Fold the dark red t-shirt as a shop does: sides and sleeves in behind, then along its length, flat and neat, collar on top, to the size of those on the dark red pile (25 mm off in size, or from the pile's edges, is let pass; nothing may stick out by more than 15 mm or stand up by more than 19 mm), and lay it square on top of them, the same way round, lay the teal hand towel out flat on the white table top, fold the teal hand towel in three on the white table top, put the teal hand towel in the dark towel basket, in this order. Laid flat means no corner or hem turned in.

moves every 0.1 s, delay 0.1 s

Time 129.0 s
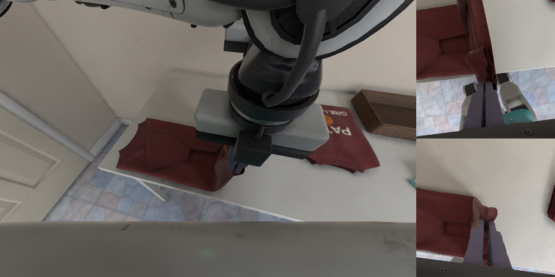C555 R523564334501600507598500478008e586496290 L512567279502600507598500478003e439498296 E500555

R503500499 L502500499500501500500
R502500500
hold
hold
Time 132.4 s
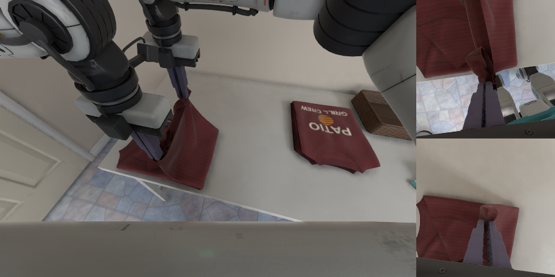C555 R477573345503599513597500476008e538505297 L465575291500600500597500476003e391514286 E500555

R503500501500501500500 L501500500 B500500505
R503499501 L502500500 B500500507
R504500501 L503500501499501500500 B500500508
R506500501501501500500 L503500501499502500500 B500500509
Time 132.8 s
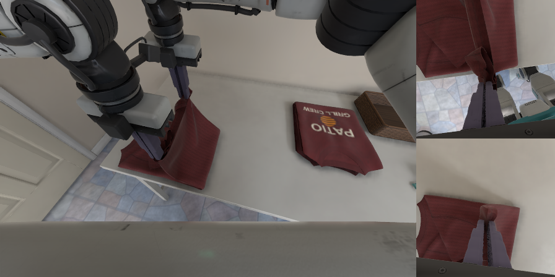C555 R478573346503599513597500475008e539505297 L466575291500600500597500476003e391514286 E500555

R508500502501502500500 L504500501 B500500511
R509499501500502500500 L505500502500502500500 B500500512
R509499501500502500500 L505500502500502500500 B500500513
R511500502500503500500 L506500502500502500500 B500500514
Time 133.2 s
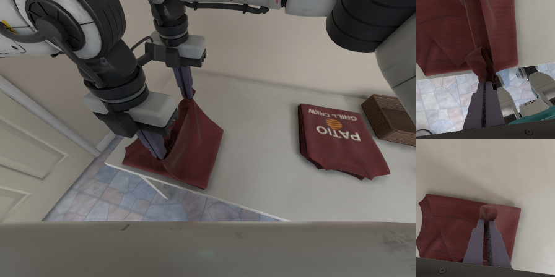C555 R481573346504599513596500473008e542504298 L468575292500600500596500473003e393514288 E500555

R512500502500503500500 L507500502500503500500 B500500516
R513500502500503500500 L508500502500503500500 B500500517
R514500501500503500500 L508500502500503500500 B500500517
R516500501500503500500 L509500503500503500500e508496504 B500500518
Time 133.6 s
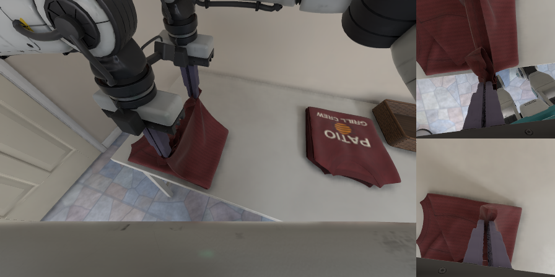C555 R486573347504599513595500469008e547503298 L471575293500600500595500469003e396514290 E500555

R517500501500503500500 L510500503500503500500 B500500519
R517500501500504500500 L510500502500504500500 B500500520
R517499501501504500500 L510500503500504500500 B500500521
R518500501501504499500 L511500503500504500500 B500500522
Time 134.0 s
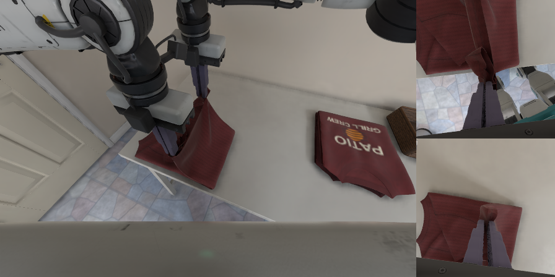C555 R493573347505599513593500464008e554502298 L475575294500600500593500464003e400513292 E500555

R519500501500504499500 L512500502500504500500 B500500523
R520500500500504500500 L512500502500504500500 B500500523
R520500499500504500500e517494497 L512500502499505500500 B500500523
R521500499500505500500e516494496 L513500502499505500500 B500500523
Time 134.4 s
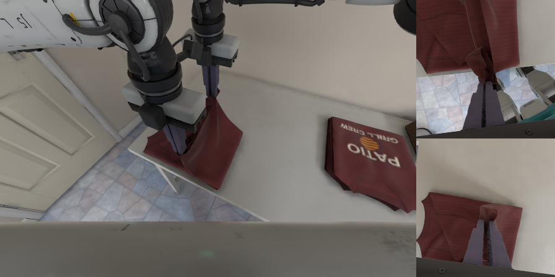C555 R502573347506599513591500458008e561501298 L480575295500600500591501458003e406513294 E500555

R521499499500505500500 L513500502500504500500 B500500524
R522500499500504500500 L513500502500504500500 B500500524
R522500498500504500500 L513499502500505500500 B500500524
R522500497500505500500 L514500501500505500500 B500500524
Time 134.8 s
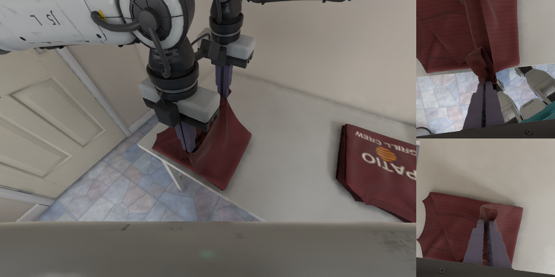C555 R511573347506599512588500452008e569499296 L486575297499600500588500452003e411513297 E500555

R522499497500505500500 L514500501500505500500 B500500524
R522500497500505499500 L513500501500505500500 B500500524
R522500497500505499500 L513500500500505500500 B500500524
R522500496500505500500 L513500500500504499500 B500500523
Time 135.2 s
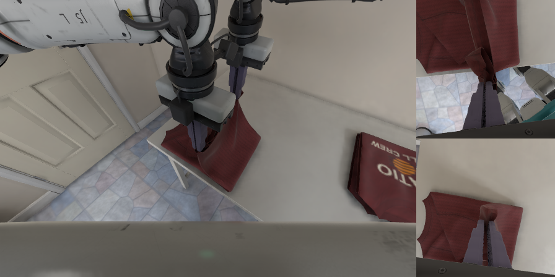C555 R521573345507599512584500445008e577498294 L492575297499600500584501445003e418513299 E500555

R522500495500505500500 L514500500500504500500 B500500523
R521500495500504500500 L514500500500505500500 B500500522
R520500495500504500500e515496492 L513500500500505500500 B500500522
R520500495500504500500 L512500500500504500500 B500500521
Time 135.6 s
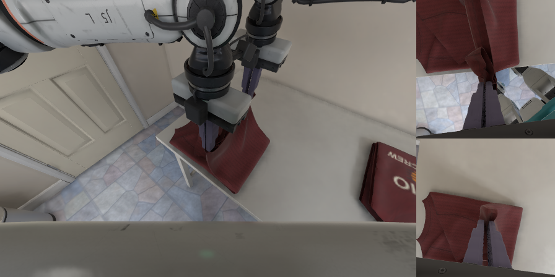C555 R530573343508599511580500440008e585498291 L498575297500600500580500440003e424513300 E500555

R519499495500504499500 L512500499500504500500 B500500521
R519500494500505499500 L512500499500504500500 B500500520
R518500494500505500500 L511500498500504500500 B500500519
R518500494500504500500 L511500498500504500500 B500500517
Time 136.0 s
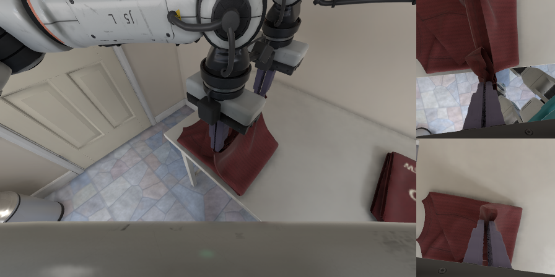C555 R539573341509599510575500434008e591497288 L504575297500600500576500435003e429513301 E500555

R517500495500503500500 L511500498500504500500 B500500516
R516500495500503500500 L510500499500504500500 B500500516
R514500495500503499500 L509500499500503500500e508498500 B500500515
R513500494500503499500 L508500498499503500500e508496499 B500500513
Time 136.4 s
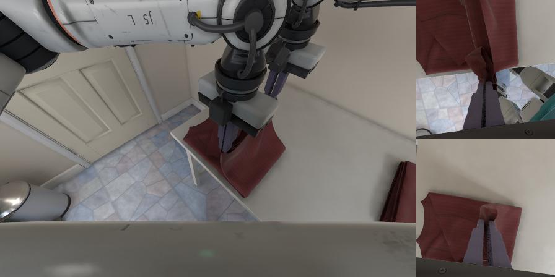C555 R546573338509599510571500430008e598498284 L509575297500600500571500430003e434513302 E500555

R512500495500503500500 L508500498500503500500e508499500 B500500512
R512500495500503500500 L508500499500503500500e508500500 B500500511
R511499496501503500500 L507500499500503500500 B500500510
R509500496501502500500 L506500498500502500500 B500500508
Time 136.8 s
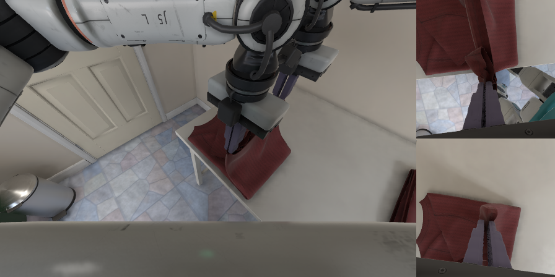C555 R552573336510599509568500427008e602498281 L512576296500600500568500427003e438513302 E500555

R508500496500502500500 L506499498500502500500 B500500507
R507500497 L505500499 B500500506
R506500498500501500500 L503500499500501500500 B500500504
R505500498500501499500 L503500499500501500500 B500500502
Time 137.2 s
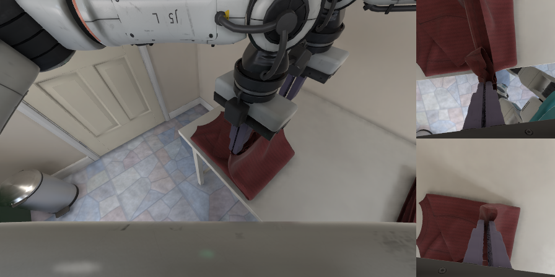C555 R555573334510599509566500425008e605498279 L515575296500600500566500425003e440512301 E500555

R505500498500501499500 L503500499
R503500499500501500500 L502500499500501500500
R502499500
R501499500
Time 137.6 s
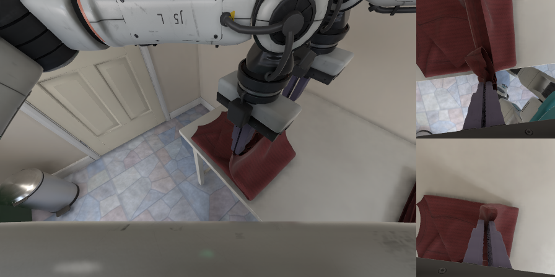C555 R557573333511599509565500424008e606499278 L516575295500600500565500424003e441512301 E500555

hold
hold
R500500500 L500500500
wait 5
R495504507 L495504506
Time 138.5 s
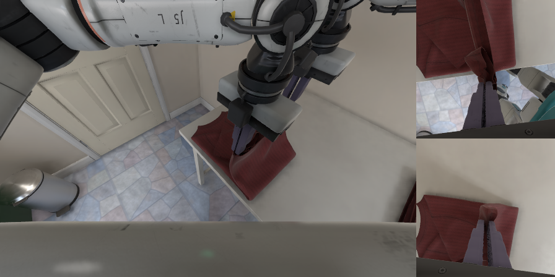C555 R557573333510599509565500424008e607499278 L516575295500600500565500424003e442512301 E500555

R490509513500500501500 L489508512
R488512515499500501500 L487511515
R488512515 L487512515
R488512515 L488512514
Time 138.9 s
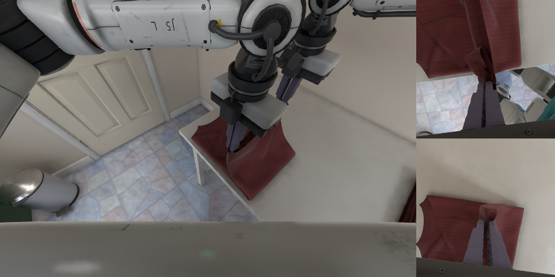C555 R554576337509599507565500424008e603500282 L513578300500600500565500424003e438515302 E500555

R489513514500500501500 L488513514
R489514514 L488514514
R489515515500500501500 L488514514
R489516515 L488515514
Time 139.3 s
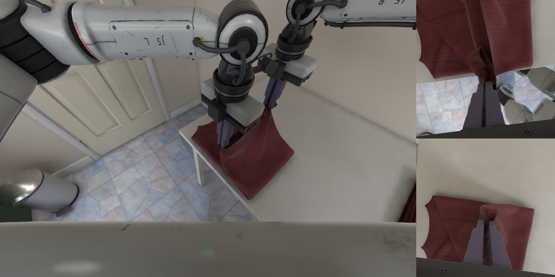C555 R549582344508599506565500424008e597503288 L508584306500600500565500424003e432518303 E500555

R488517514500500501500 L488516514
R488518514 L488518514
R489519514500500501500 L488519514
R489520514500500501500 L488520514
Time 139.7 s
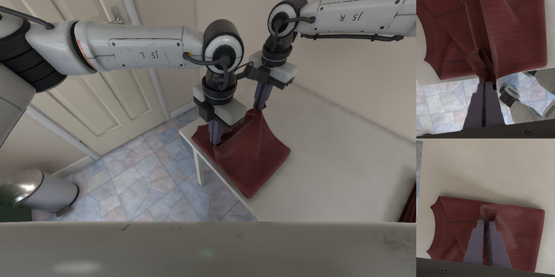C555 R543590350507600506565500424008e590508294 L502591312500600500565500424003e428523303 E500555

R489521514500500501500 L488520513
R490521513500500501500 L489520513
R490520512 L489520512
R490520512e483510508 L490519512
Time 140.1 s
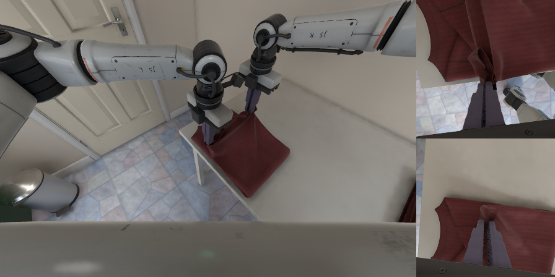C555 R539599356506600504564500424008e583514298 L497600318500600500565500424003e424528303 E500555

R490520512500500501500 L490519511
R490520512 L490520511
R492521512 L491519511
R493519511500500500500 L491518510
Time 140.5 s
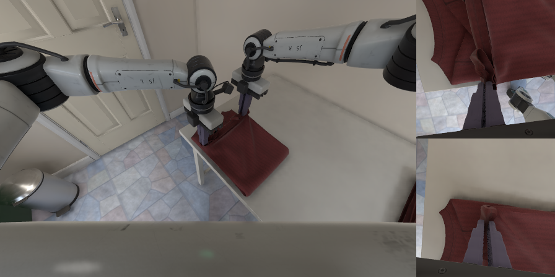C555 R534608361504600504564500423008e576520302 L493609323500600500565500424003e421532302 E500555

R493517509 L493516508
R494514507 L494514506
R496512506 L495512506
R497511505 L496510504
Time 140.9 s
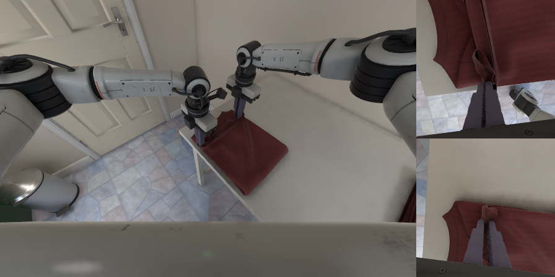C555 R531616365504600503564499424008e569527304 L489617327500600500565500424003e420536302 E500555

R497509504 L497509503
R498505502 L498505502
hold
hold
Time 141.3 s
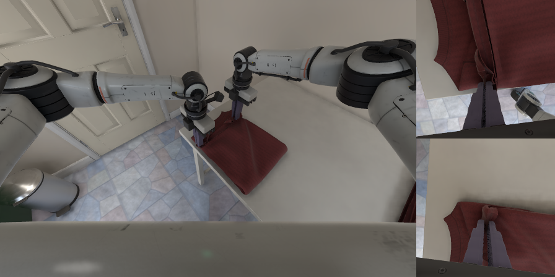C555 R530620366504600503564500423008e566530304 L488620329500600500565500424003e420538301 E500555

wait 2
R500503501 L500503500
R500506501 L499506501
R500506501 L499506501
R500504501500500500510 L499504500499500500510
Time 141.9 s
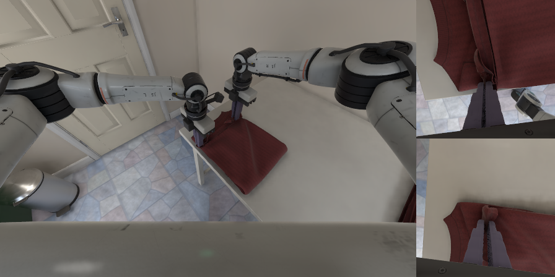C555 R530621366504600503564500424008e566531304 L488621329500600500565500424003e420539302 E500555

R500503501 L499503500499500500506
R500503501
L500502500
R500502500500500500493 L500502500
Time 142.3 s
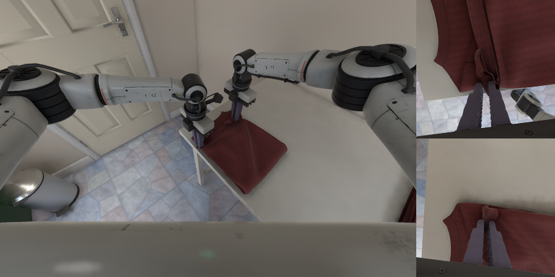C555 R530622367504600503564500423016e565532304 L488622329500600500565500424012e420539302 E500555

hold
hold
hold
hold
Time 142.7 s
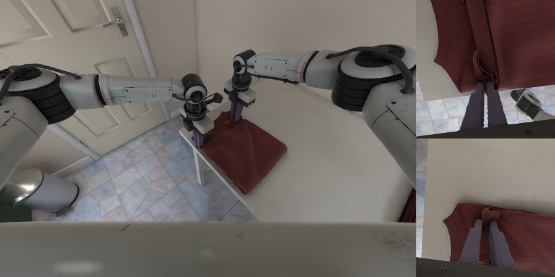C555 R529622367504600503564500423010e565532304 L488622329500600500565500424007e420539302 E500555

hold
R500501500500500500508 L500501500500501500507
R500501501
L500502501
hold
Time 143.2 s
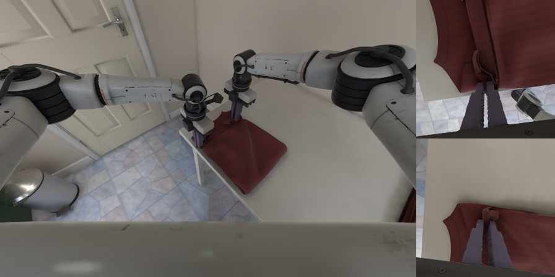C555 R529622367504600503564500423010e565532304 L488622330501600500564500423007e419539302 E500555

hold
L501501499
R500501500501500500500 L501501499500500501500
R498501502502500501500 L500501501501499501500
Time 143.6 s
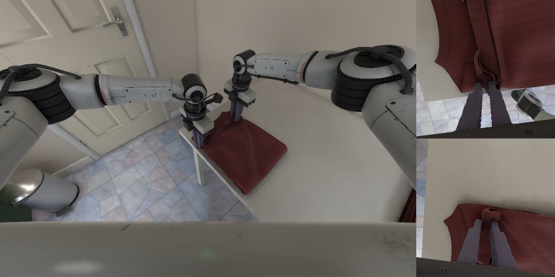C555 R529622367504600503564500423018e565532304 L488622330500600500564500423014e420539301 E500555

R497500503503500502500 L499501504502498502500
R495500505503500502500 L498502507502498502500
R494501507503500502500 L497502509502498502500
R492501507503500502500 L496501511502497502500
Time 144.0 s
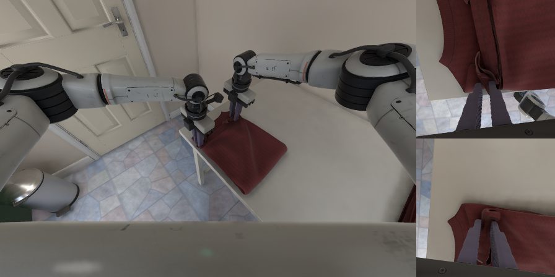C555 R528622369502600507564505424018e567531304 L487623332498600502566503425014e421539302 E500555

R492500508504500502500 L496500512503497502503
R491500508504500503500 L496500511503498502500
R491501507504500503500 L495500511502498501500
R491501508504500502500 L495500511502497501500
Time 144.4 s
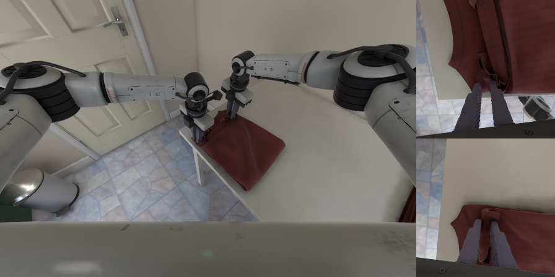C555 R524622372498599513564511424018e566532304 L485623336495600506569508428017e422538302 E500555

R492501508503500502500 L495500511503497502500
R491501509503500502500 L494500511503497502500
R491501509504500502500 L494500512503497501500
R491500509504500503500 L494500511502497501500
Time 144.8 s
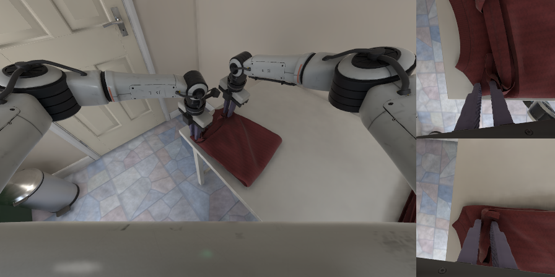C555 R520622375495598518564516425018e564533304 L482623341492599509572512432017e422538302 E500555

R491501507503500503500 L494500510502496502500
R493501506503500502500 L495500508503496502500
R494500504504500502500 L496499506503497501500
R496497501 L496496505502496501500
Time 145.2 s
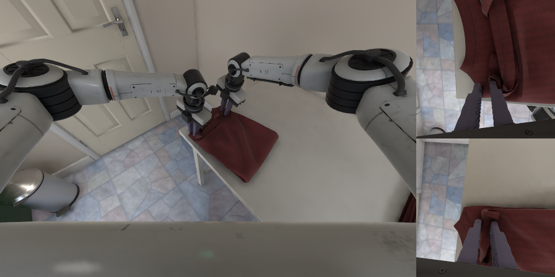C555 R517622378492597523563522426018e563533304 L480623345489599513575516436017e423538302 E500555

R498493500502500501500 L497492503502496501500
R497486500502500501500 L499485502502496500500
R497479499502500501500 L499479501502496500500
R497474498502501500500 L499474501501495500500
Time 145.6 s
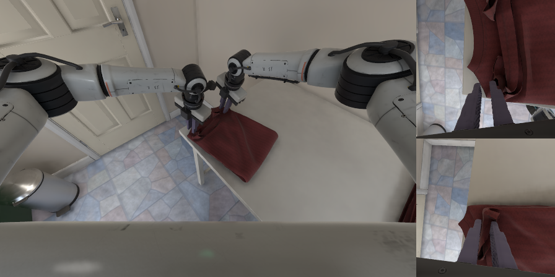C555 R515617378490596526563526426018e566530304 L479617347488598515579519442017e423535302 E500555

R498474498 L499474501501496500500
R499484499 L500483501501498500500
R499496500500500501500
L500500500
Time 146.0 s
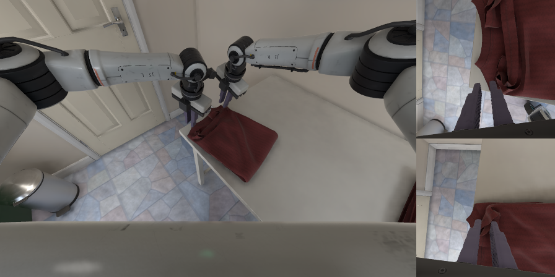C555 R515608377491596528562527426018e568524304 L479609347487598516582520446017e422530302 E500555

R500501500
hold
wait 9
B500500495
B500500483
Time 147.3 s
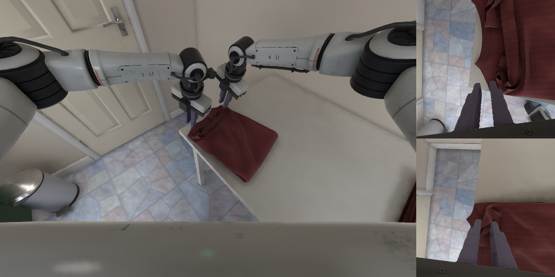C555 R515609377490596528562528426018e568524304 L479609347487598516582520446017e422530302 E500555

B500500470
R502500500 L502500500 B500500457
R502500500 B500500446
B500500438
